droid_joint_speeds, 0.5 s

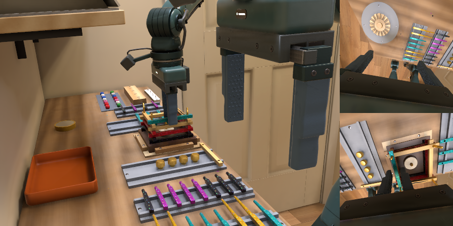R joints 105 38 -122 90 -78 68 45, 507 -219 71, 0 0 -100, 1 -100 0, 22. L joints 111 36 -110 81 -72 86 -138, 533 207 201, 0 0 -100, 0 -100 0, 110. Torso joints 367. Base. Camera 695 470 322, -25 -91 -32, -96 28 -6

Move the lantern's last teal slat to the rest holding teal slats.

[0.00, 0.00, 0.00, 0.00, 0.00, 0.01, -0.01, 0.98, 0.00, 0.00, 0.00, 0.00, 0.00, 0.00, 0.00, 0.00, 0.000, 0.000, 0.000, 0.000]
